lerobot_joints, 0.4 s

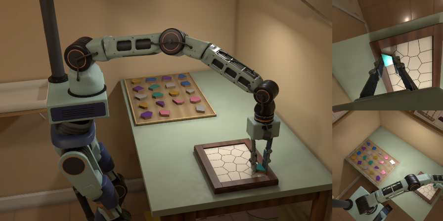R joints 25 75 -24 44 25 65 47, 597 -376 52, 0 0 -100, -100 0 0, 29. Torso joints 414. Base. Camera 61 -1492 907, 16 87 -47, 98 -20 -3
{"j1.pos": 24.8, "j2.pos": 74.6, "j3.pos": -23.7, "j4.pos": 44.4, "j5.pos": 25.0, "j6.pos": 64.6, "j7.pos": 47.2, "grip.pos": 21, "t1.pos": 414.0, "forward.pos": 0.0, "left.pos": 0.0, "turn_left.pos": 0.0}

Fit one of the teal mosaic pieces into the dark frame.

{"j1.pos": 24.8, "j2.pos": 74.9, "j3.pos": -23.6, "j4.pos": 44.1, "j5.pos": 25.0, "j6.pos": 64.7, "j7.pos": 47.3, "grip.pos": 32, "t1.pos": 414.0, "forward.pos": 0.1, "left.pos": 0.0, "turn_left.pos": 0.0}
